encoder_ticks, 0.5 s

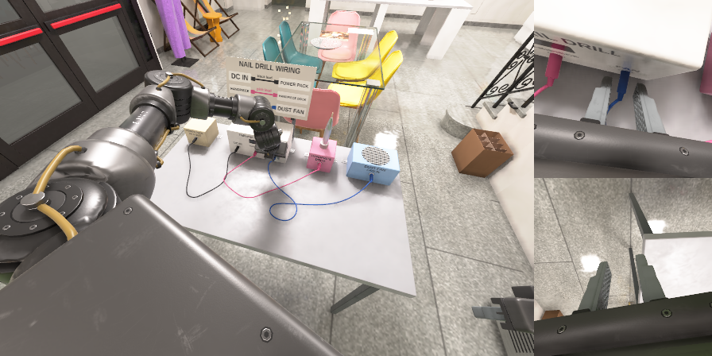R joints 110 48 -123 132 -61 -10 -41, 428 -291 972, 15 9 -98, -50 87 0, 32. L joints 81 45 -103 91 -57 -34 -30, 632 379 885, 47 17 -86, 34 -94 0, 28. Torso joints 783. Camera 114 45 1475, 52 37 -77, 58 -81 0
3295,2597,645,3550,1353,1933,1579,32,2972,2557,879,3082,1403,1666,1710,28,783

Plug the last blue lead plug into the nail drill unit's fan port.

3294,2596,645,3549,1353,1933,1579,32,3109,2591,849,3353,1201,1613,1988,65,784
